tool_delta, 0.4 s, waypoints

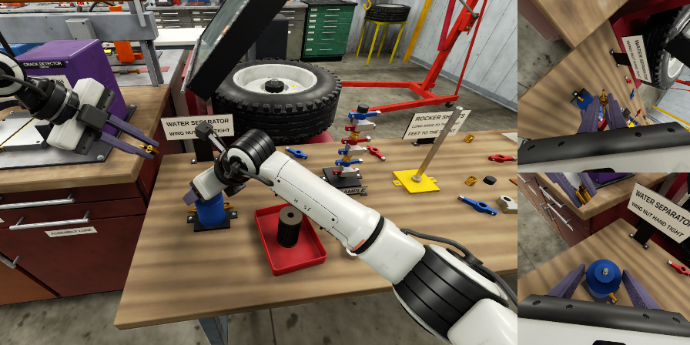R -136 417 411, -48 76 44, 67 0 74, 89. L -253 314 438, 45 80 41, 27 -56 79, 20. Base. Head 15 41. Camera 526, 0 66 75, 100 0 0

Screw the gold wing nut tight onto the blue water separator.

R500500498500500500509 L498500500501501499480 B500500500 E499500
